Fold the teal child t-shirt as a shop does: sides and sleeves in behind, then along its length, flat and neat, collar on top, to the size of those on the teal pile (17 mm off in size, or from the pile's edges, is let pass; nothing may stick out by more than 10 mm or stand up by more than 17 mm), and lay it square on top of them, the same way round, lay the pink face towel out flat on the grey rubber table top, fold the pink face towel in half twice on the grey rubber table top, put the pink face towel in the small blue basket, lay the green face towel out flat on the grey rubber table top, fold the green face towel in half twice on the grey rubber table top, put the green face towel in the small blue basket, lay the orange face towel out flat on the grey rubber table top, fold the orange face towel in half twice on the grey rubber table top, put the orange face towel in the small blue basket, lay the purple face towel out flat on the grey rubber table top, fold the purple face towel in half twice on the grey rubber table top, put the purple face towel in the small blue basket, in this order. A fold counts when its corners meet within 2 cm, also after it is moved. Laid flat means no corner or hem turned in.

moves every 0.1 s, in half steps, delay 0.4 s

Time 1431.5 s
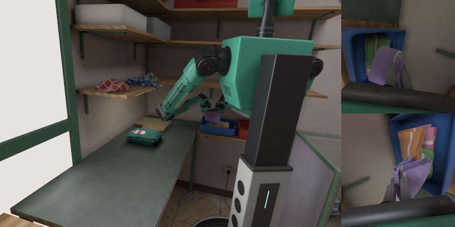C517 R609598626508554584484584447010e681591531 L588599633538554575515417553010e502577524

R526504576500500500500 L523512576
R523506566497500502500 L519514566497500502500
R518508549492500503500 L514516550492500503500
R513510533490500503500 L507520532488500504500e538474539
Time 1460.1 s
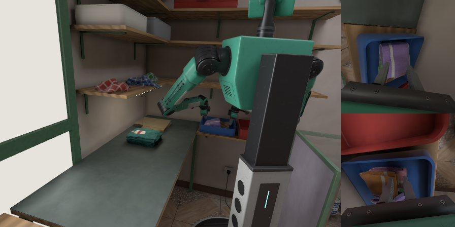C517 R635626625493594534473531409022e697587533 L587612633534572561520431570041e503571533

R490496497509500498500
hold
R500498497
hold
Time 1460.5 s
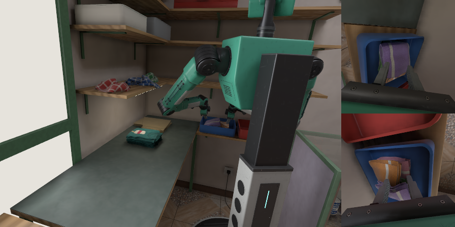C517 R629620623499585553475551418040e695589530 L587612633534572561520431570041e503571533

R499496496502500499507 L499498496500500500507
R497488487504500499500 L497494487
R493480472506500498512 L495488474503500500512
R490472457510500497500 L492482458504500499500
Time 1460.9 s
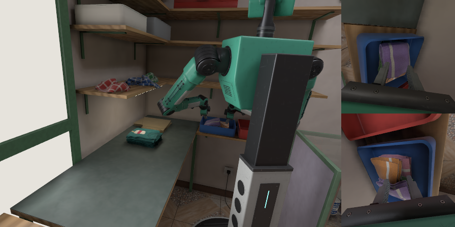C517 R627620623500582558476556421040e695589529 L587612633534572561520431570041e503571533

R488466446514498495513 L491482446506500498512
R488464439514498495500 L490480442
R488466436514500495516 L492480441504500499515
R488468436512500496500 L492482438504500499500
